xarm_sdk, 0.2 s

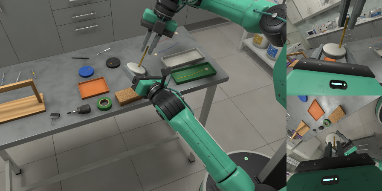R 489 -392 1116, 47 9 -88, -82 43 -39, 17. L 540 -380 1051, 20 -98 0, -87 -18 -46, 69. Camera 754 255 1646, -24 -63 -74, -93 37 0
right.set_servo_cartesian([489.4, -391.7, 1116.3, -156.1, 15.8, -110.8])
right.set_gripper_position(128)
left.set_servo_cartesian([540.4, -380.0, 1051.0, -89.5, -62.4, -168.7])
left.set_gripper_position(536)

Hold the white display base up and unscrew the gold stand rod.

right.set_servo_cartesian([489.6, -391.2, 1115.9, -159.4, 19.7, -121.2])
left.set_servo_cartesian([540.1, -379.7, 1051.3, -89.4, -62.4, -168.8])
left.set_gripper_position(459)
